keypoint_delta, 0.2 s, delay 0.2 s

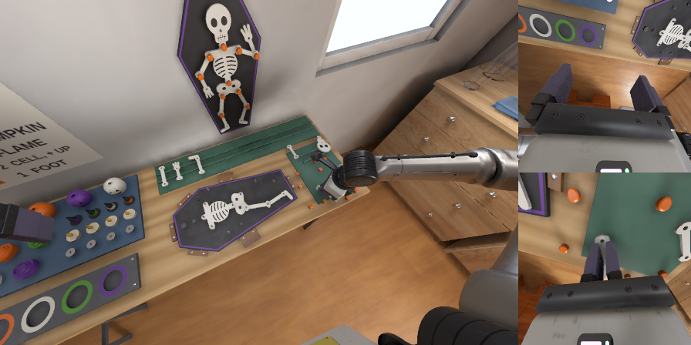R 228 548 242, -16 98 11, 59 0 81, 9. L -371 264 31, 0 100 0, 91 0 41, 94. Camera 583, 0 87 49, 100 0 0

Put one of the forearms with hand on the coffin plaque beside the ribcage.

R427471475503500492482500484 L500500500
